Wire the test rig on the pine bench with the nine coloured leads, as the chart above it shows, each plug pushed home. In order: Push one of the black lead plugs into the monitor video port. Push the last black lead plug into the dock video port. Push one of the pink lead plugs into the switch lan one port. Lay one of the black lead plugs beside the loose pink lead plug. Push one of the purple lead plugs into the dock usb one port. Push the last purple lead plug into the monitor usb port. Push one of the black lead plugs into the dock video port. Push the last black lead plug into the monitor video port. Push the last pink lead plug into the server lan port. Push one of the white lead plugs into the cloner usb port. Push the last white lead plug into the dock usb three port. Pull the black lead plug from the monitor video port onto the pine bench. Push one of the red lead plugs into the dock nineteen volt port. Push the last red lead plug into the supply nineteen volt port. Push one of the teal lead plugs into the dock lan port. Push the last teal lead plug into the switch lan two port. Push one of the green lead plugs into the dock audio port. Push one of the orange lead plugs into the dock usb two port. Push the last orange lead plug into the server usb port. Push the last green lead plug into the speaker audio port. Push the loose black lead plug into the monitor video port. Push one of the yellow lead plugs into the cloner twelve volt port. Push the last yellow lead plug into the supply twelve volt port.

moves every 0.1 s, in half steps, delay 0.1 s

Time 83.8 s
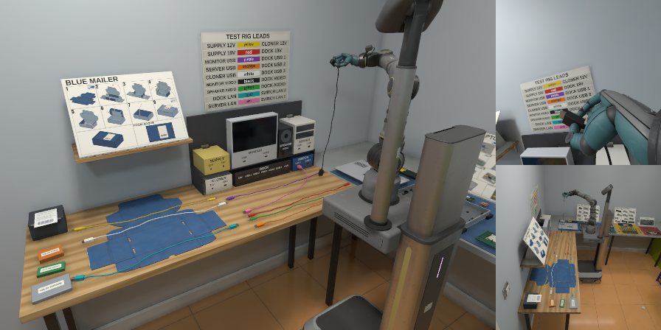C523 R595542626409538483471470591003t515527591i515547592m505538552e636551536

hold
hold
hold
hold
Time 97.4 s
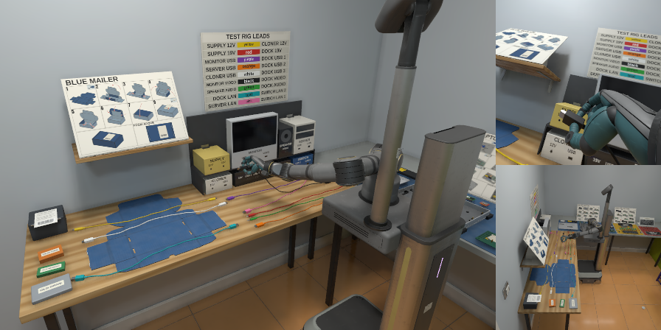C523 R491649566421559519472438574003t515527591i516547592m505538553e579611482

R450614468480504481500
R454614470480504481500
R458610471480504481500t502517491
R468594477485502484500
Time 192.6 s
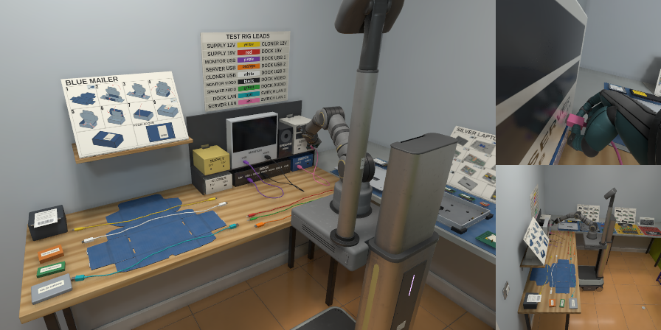C523 R587659671476582552591499542004t512527590i515550592m505538553e584587564

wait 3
R496500503t505515492i504484490
R496500501t502506498i501494497
Rt500499500i500501500
Rt500498500
Rt500497500i500502500
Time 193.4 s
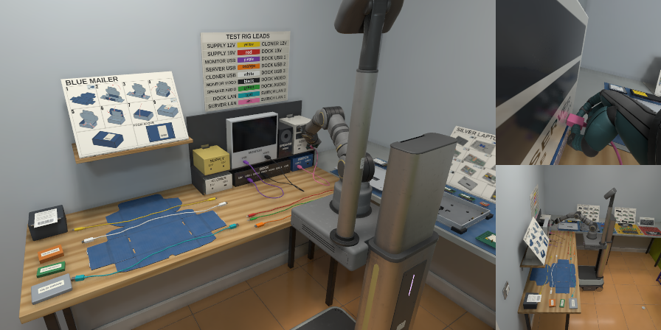C523 R587659671476582552590499543005t512527590i515551592m505538553e584587564

Rt500497500i500502500
Rt500494500i499506499m500500501
Rt501496500i499506499m500499505
Rm500500505
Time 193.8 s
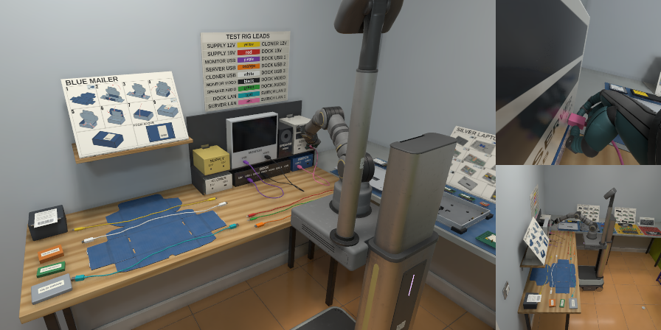C523 R586659671476582552590499543012t512522590i514556592m505538554e584587564

Ri500501500m500500505
Rt501500500m500500505
hold
hold
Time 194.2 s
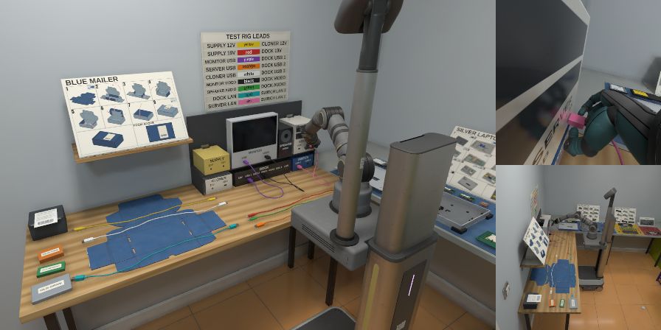C523 R586659671476582552590499543014t514521590i514558592m505537560e584587564

Rm500500502
hold
hold
hold
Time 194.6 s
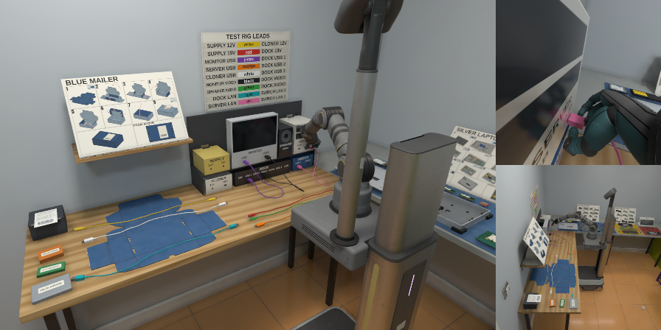C523 R586659671476582552590499543014t514521590i514558592m505537562e584587564

R502502500498496500500m500500501
R504502497498492500500
R508502497498490502500m499500502
R507502495500490502500
R508504497500490502500
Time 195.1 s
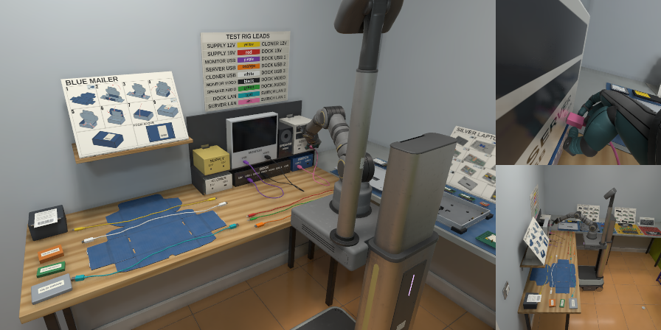C523 R587659670474582550589500546013t514521590i514558592m505536563e585585564

R506504497500492500500m500500501
R504502499500494500500
hold
hold
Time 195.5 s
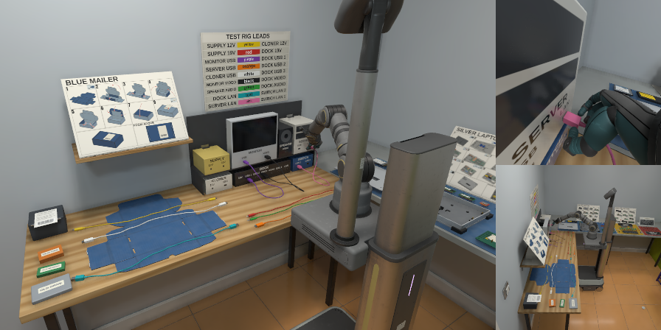C523 R588660670471582549586500550013t514521590i514558592m505536563e586585563

Rt500502501i500497500m500500499
Rt501504501i501495500
hold
Rt501503500i501495500
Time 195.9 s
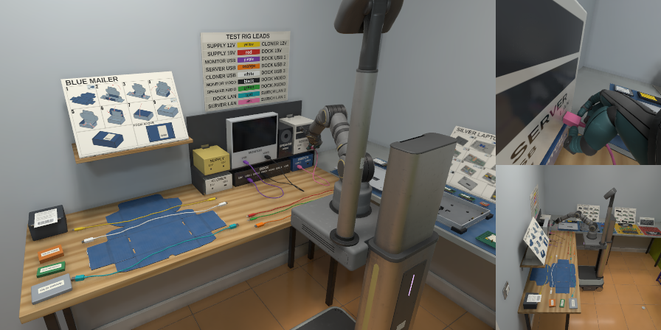C523 R588660670471582549586500551009t514524591i515554592m505536562e586585563

Rt500498500i500495500
Ri500495500
Ri500495500
Ri501495500
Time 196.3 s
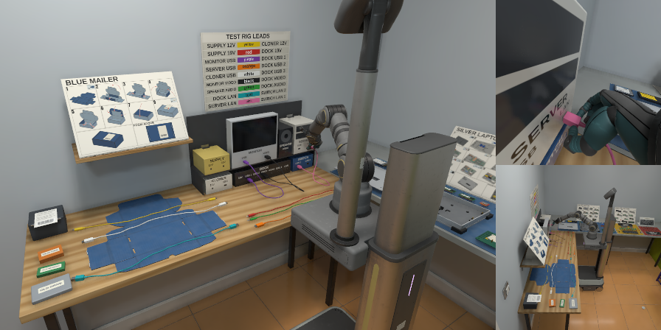C523 R588660670471582549586500551008t514522591i515549592m505536562e586585563

Rt500503499i500497499
Rt501509496i502493495m500500498
Rt502516493i503487491m500500497
Rt502518491i504484488
Rt502519490i503482487m500500497
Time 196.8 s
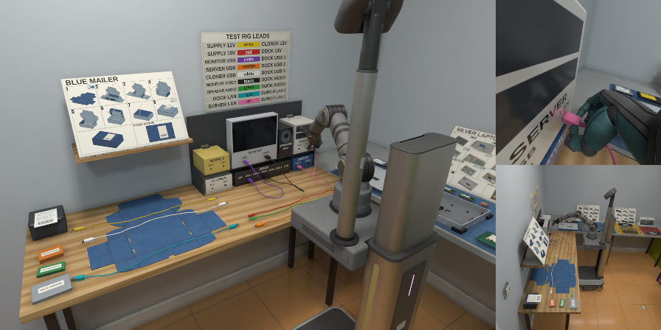C523 R588660670471582549586500551005t515525590i515548592m505536560e586585563

Ri504482487
Rm500500497
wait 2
R498500502500502500500t502521488i504480485m501500498
R498500502500506500500t503521487i505479484m501500498
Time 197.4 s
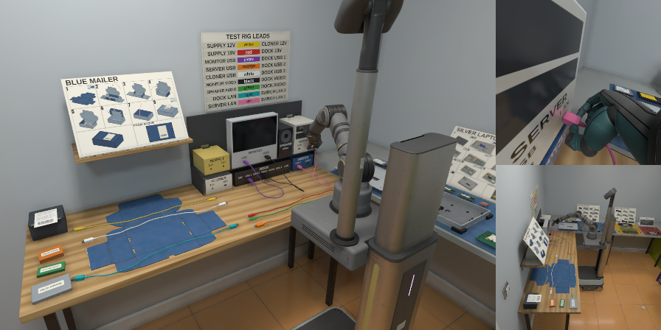C523 R588660670471582549586500550004t515526591i516548592m505536556e586585563

R494498503500508500500m500500498
R493498505500510502500m500501498
R491498508500510502500
R492498510500510502500
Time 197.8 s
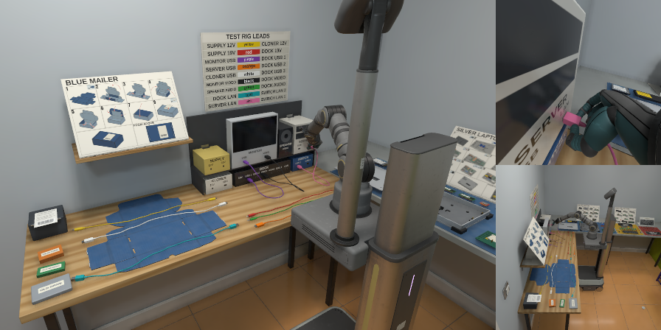C523 R588659670473582551589501545004t513526590i515549593m506537553e585586564

R490498512502508500500
R490498510502506500500
R492498510502504500500
R492498510
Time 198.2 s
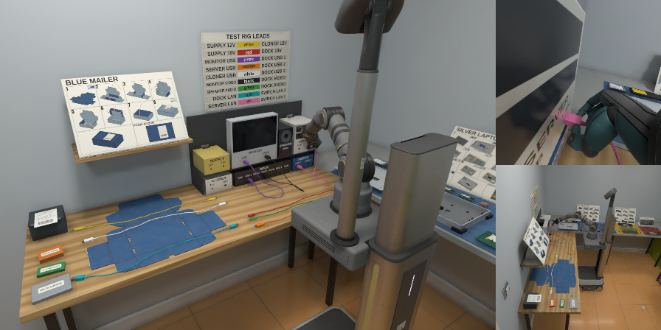C523 R587659670476582553591500541004t512527590i515549593m506537553e584587564

hold
hold
R495498505
R496498503t504515492i504482487
R498498500t501505498i501493497
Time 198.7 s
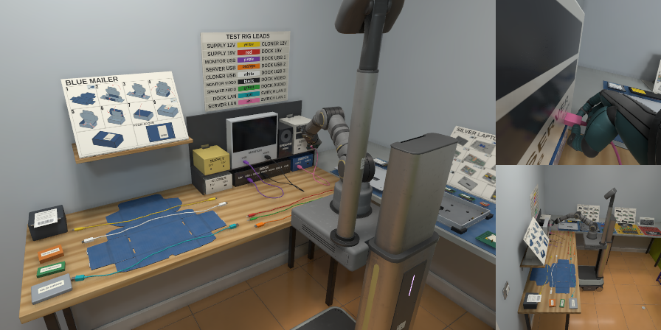C523 R587659670476581553591500541004t512527590i515549593m506537553e584587564

R500498498t500499500i500501500
Rt500498500
Rt500498500i500502500
Rt500497500i500502500
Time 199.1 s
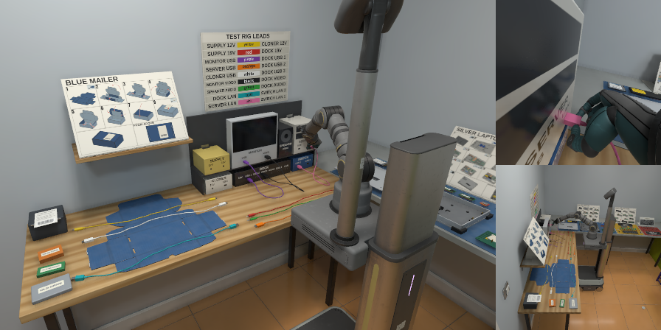C523 R587659670476581553591500541006t512525590i515551594m506537553e584586564

Rt500495500i499507499m500500501
R500500500t501495500i499509498m500499505
Rt501498500i499505498m500499506
Rt502500500i500501499m500499506
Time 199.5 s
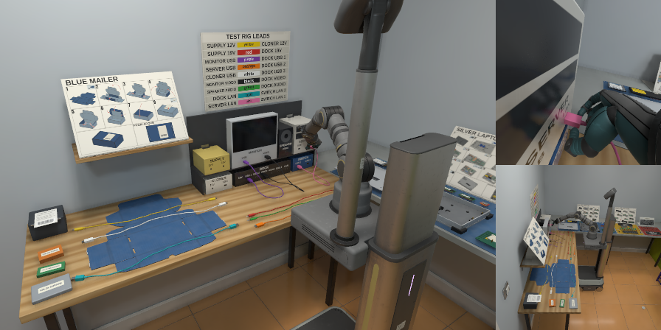C523 R587659670476581553591500541015t513520590i514559592m506536557e584586564

R502498500m500500505
R502488498
R505474493
R505454485
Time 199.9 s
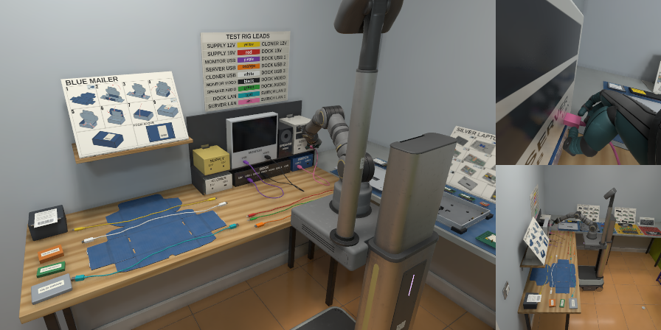C523 R587657670476581553591500541013t514521590i514558592m506536562e584585563

R508442474e515450473
R508440452
R510450429
R509460405
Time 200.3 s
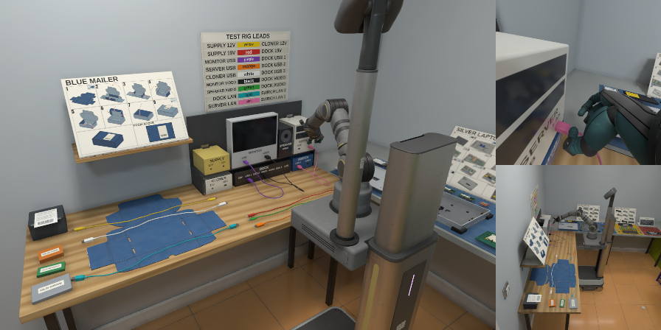C523 R589648663476581553591500541013t514521590i514558592m506536562e585574556

R507468393
R508474397
R506478410
R505486434
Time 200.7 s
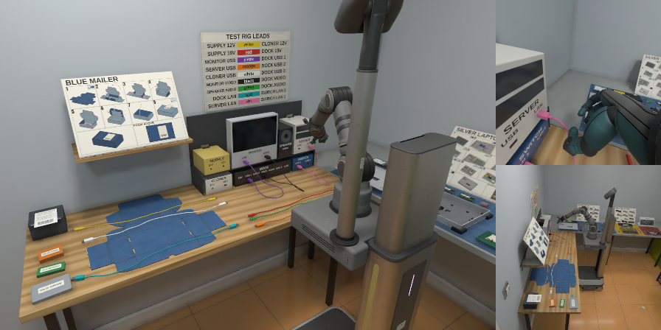C523 R590643645476581554591500541013t514521590i514558592m506536562e584562543

R502490455
R502496477
hold
hold
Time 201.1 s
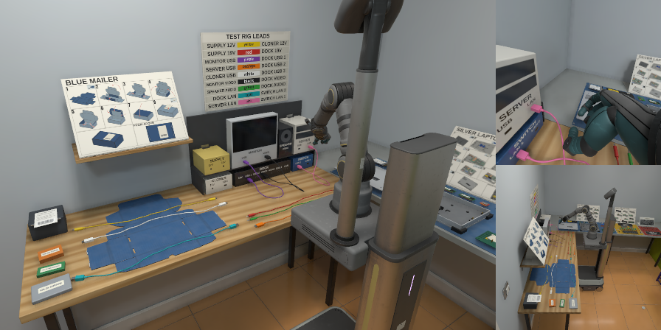C523 R591641639476581553591500541013t514521590i514558592m506536562e585559538

hold
hold
hold
B500502500
B500508500
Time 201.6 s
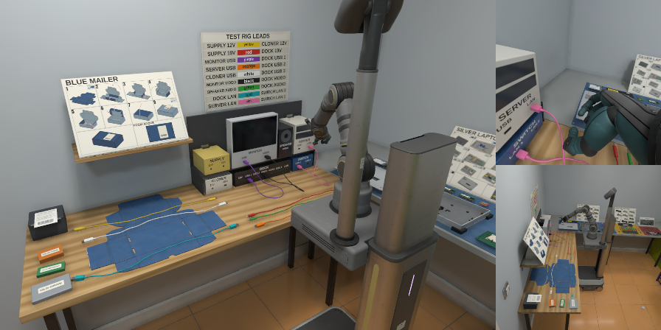C523 R591641639476581553591500541013t514521590i514558592m506536562e585559538

B500517500
B501527500
B501536501
B501544501
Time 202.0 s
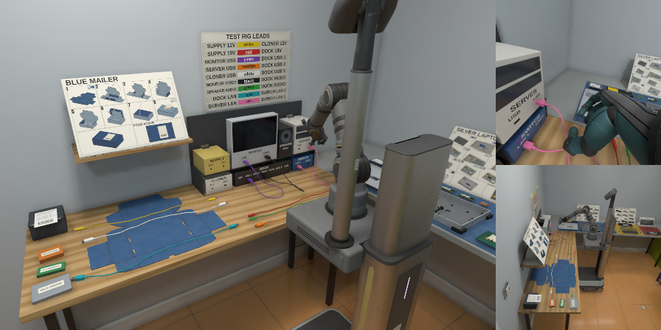C523 R583641634476581553591501541013t514521590i514558592m506536562e576559533

B501551501
B501558500
B501564500
B501569501
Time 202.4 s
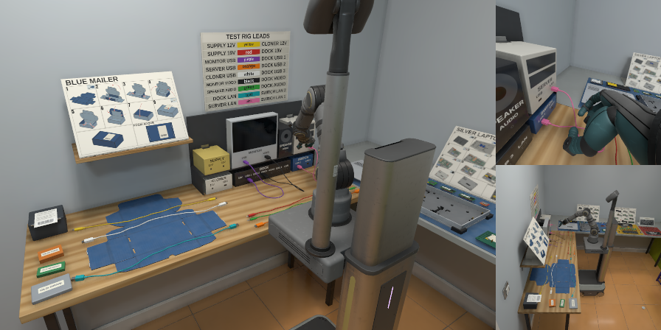C523 R560641621476581553591500541013t514521590i514558592m506536562e557559522

B501573501
B501576501
B501577501
B501577501
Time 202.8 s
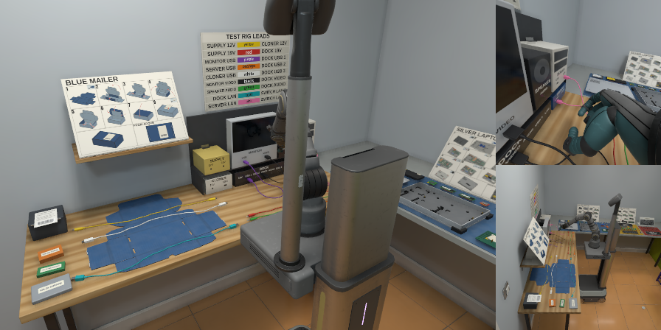C523 R537641607476581553591500541013t514521590i514558592m506536562e531559506

B502575501
B502573501
B501569501
B501565500
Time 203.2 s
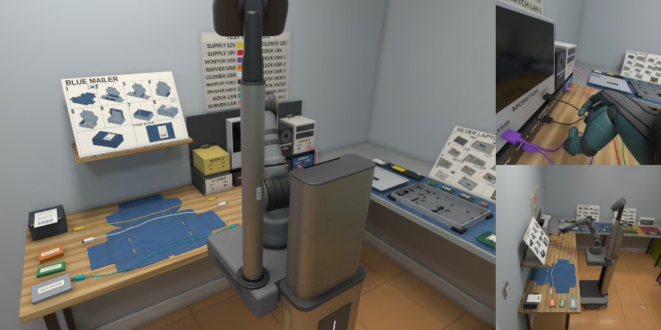C523 R511641592476581553591500542013t514521590i514558592m506536562e506559492

R502500500 B501559500
B501552501
B501544501
B501535500
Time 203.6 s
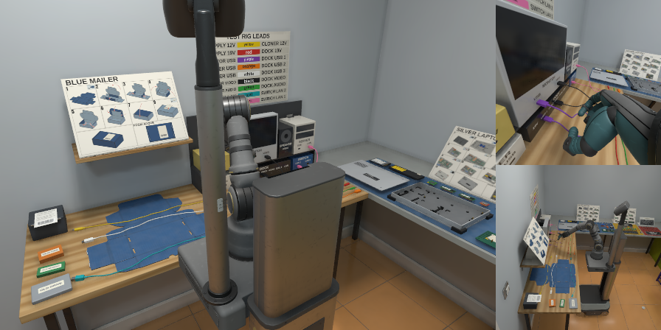C523 R492641581476581553591500542013t514521590i514558592m506536562e488559480

B500527500
B500518500
R502500502
hold
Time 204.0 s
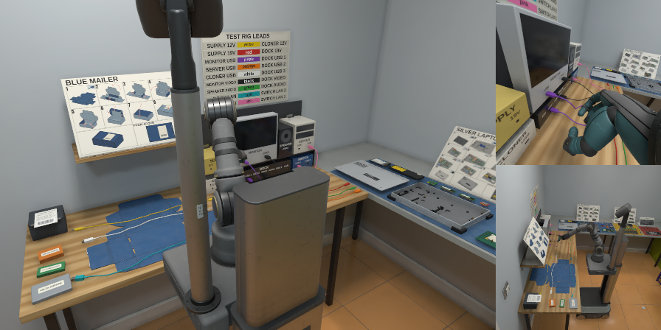C523 R485641577476581553591500542013t514521590i514558592m506536562e481559476

hold
hold
hold
hold
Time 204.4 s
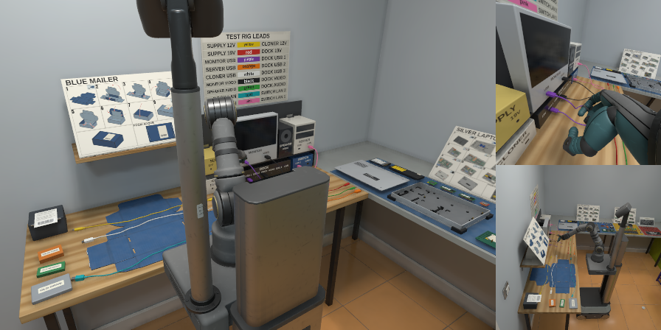C523 R486641577475581553591500542013t514521590i514558592m506536562e481559476

hold
R496514499500494500500t500499501
R491528495500488500500
R487536494500488500500
R489530494500490500500
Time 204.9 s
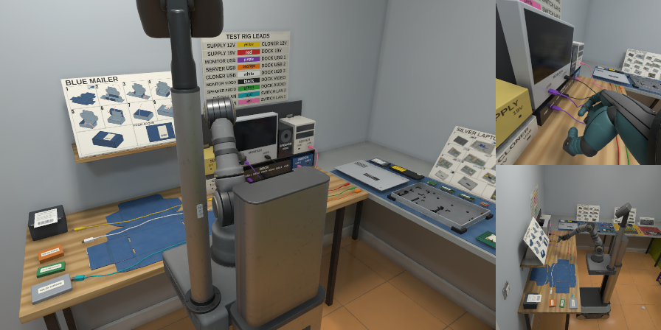C523 R484646577473581551588500547014t514520591i514558592m506536562e480560477

R491524495500494500500
R491522495500492500500
R493530493498494500500e508506513
R492540491496494499500e549508524
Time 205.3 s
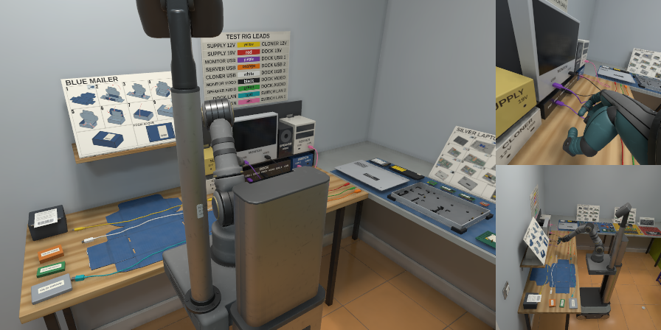C523 R483650576471581550586500550014t514520591i514558592m506536562e479561479

R493528493498494500500e590508527
R491516497500492500500e602512523
R492506499502492502500e588514517
R476530492502486502500e588530527
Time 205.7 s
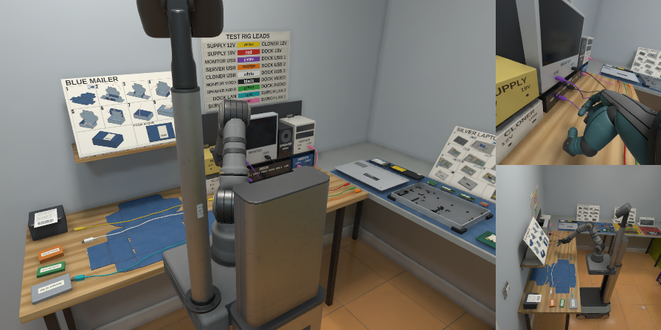C523 R481654575469582548584500554014t514520591i514558592m506536562e494563483

R454556480500476502500e602552539
R429566464500466502500e597564542
R406554452502458502500e569558534
R390532442502456502500e545544523
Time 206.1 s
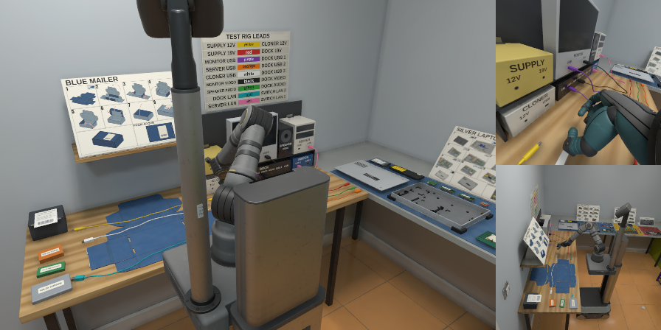C523 R471664569461582542574500567014t514520591i514558592m506536562e509572490

R383508437500456502500e535538516
R383488436500458502500e537536512
R385474435500460500500e531536513
R385472437500462500500e511524514
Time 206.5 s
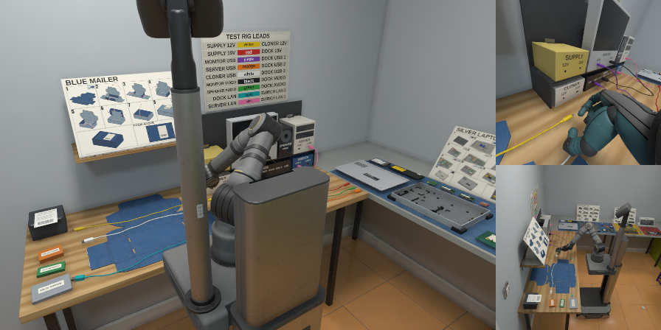C523 R450663557452582532554500584014t514520591i514558592m506536562e515578492

R383472437500462500500
R383476437500462500500
R381480436500462500500
R381488438498462500500
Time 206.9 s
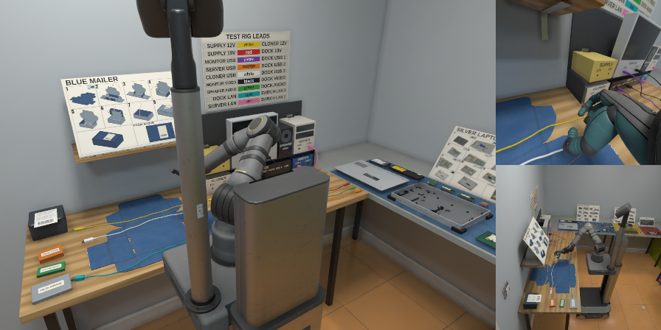C523 R429659546446582520534499594014t514520591i514558592m506536562e511579495

R379496438498462500500
R380506440498462500500
R380516440500462502500
R380522442500462502500
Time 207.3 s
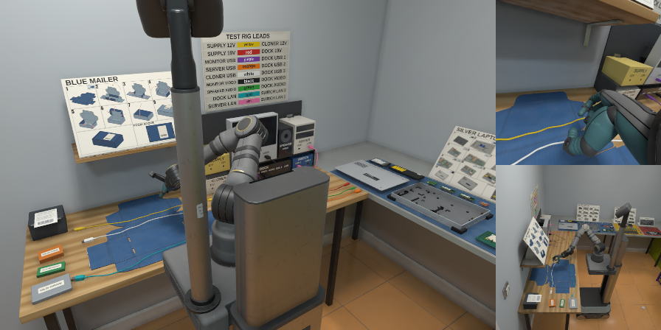C523 R408660535443582507511500599014t514520591i514558592m506536562e500582500

R380526444500462502500
R380528444500464500500
R378528444500464500500
R380530444500464500500
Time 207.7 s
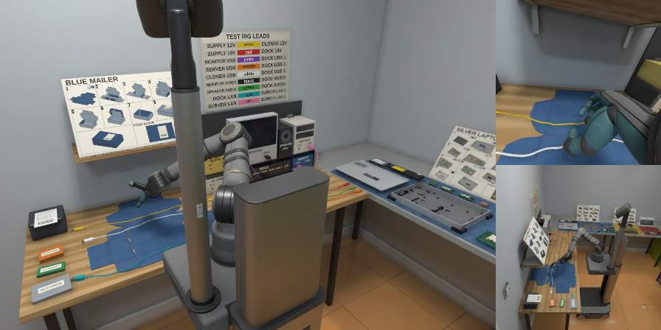C523 R386664524443582494489500599014t514520591i514558592m506536562e486589504

R380530444500462500500
R383536446500462500500
R387544447500464500500
R400556451500468502500
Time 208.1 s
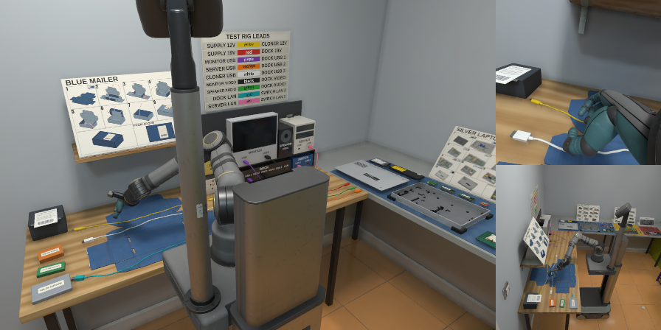C523 R365671514447582481466500594014t514520591i514558592m506536562e470597504

R417562458500472502500
R442560470500478502500
R469550483500486500500
R489534494500492500500
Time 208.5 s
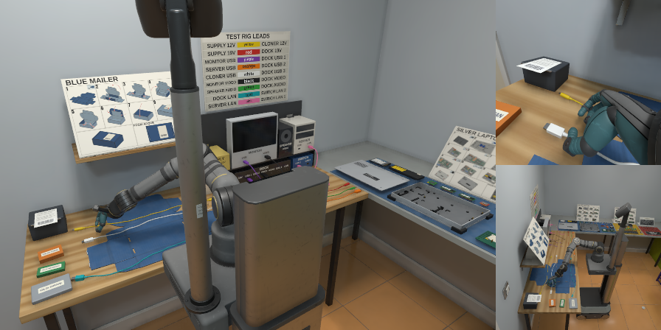C523 R353681507450582473453500588014t514520591i514558592m506536562e460607502

R498518500
hold
hold
hold
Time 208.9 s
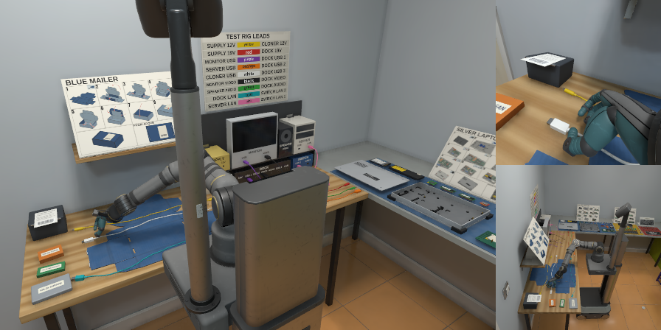C523 R352684507450582472452500588014t514520591i514558592m506536562e459609502

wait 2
R493506495
R484514489
R479524485
R481526487500500502500
R488528492
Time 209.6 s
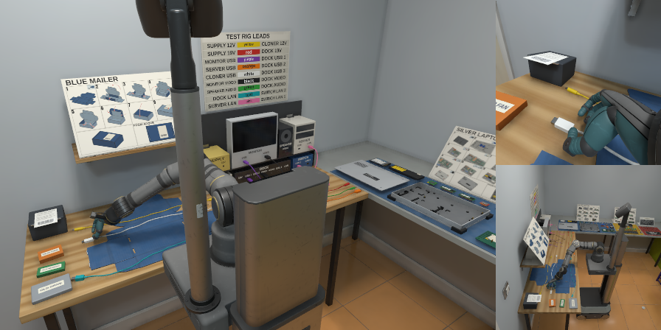C523 R350687505450582472452500587014t514520591i514558592m506536562e456612500

R493526495
R498520498
R500514498
R500506500
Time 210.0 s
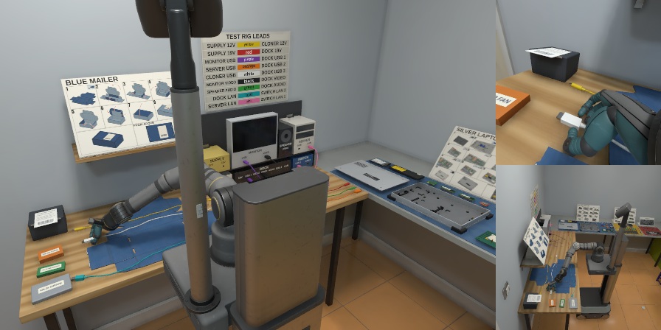C523 R348691504449582472452500587014t514521591i514558591m506536562e455616500

Ri500501500
hold
hold
Rt500505500i500496500
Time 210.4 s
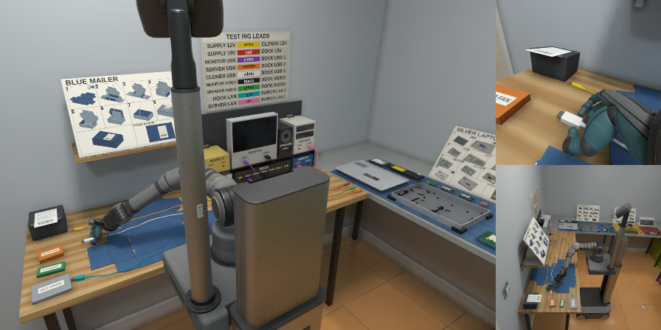C523 R348691504449582472452500587014t515521590i514558591m506536562e455616499

hold
hold
Ri500496501
Ri500496501
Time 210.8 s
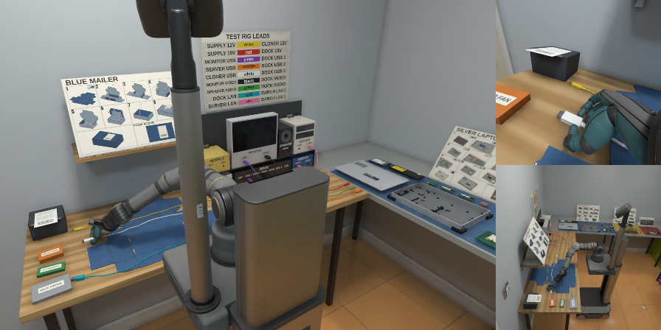C523 R348691504449582472452500587008t515525590i515554591m506536562e455616499

Ri500496501
Rt499497500i501495500
Rt499499500i500499500
Rt500508497i501493496m500500499
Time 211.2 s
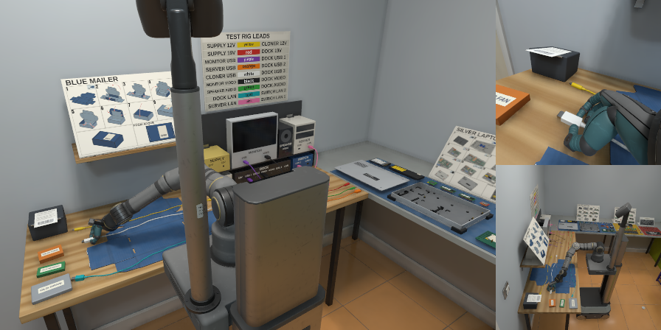C523 R348691504449582473452499588007t515524590i515550591m506536562e455616499

Rt501516493i502487492m500500497
Rt502521489i504483488
Rm500500497
R500494500t502521489i501481487m500500497
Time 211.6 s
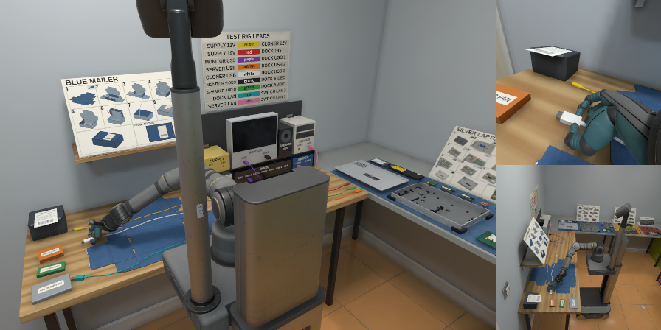C523 R348691504449582472452500587005t515526590i516550591m506536559e455616499

R498478500
R486462492m500500497
R468448479t502517490i503484489
R444446459t501513493i502487492m500500497
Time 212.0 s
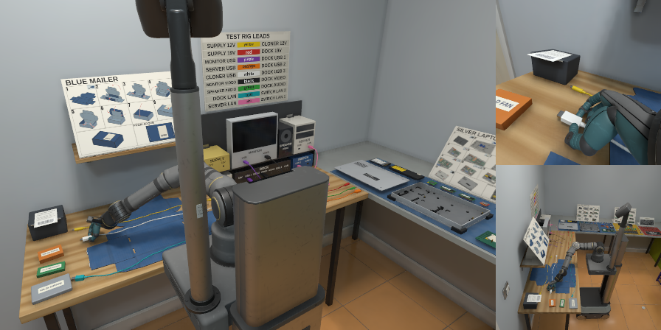C523 R346686502449582472452500587004t516527591i516550592m506537556e453613499

R423446443500502500500t500509495i501490495
R440450450500506500500m500500498
R490460475500514500500m500501499
R551472513500520500500t501511495i502490494
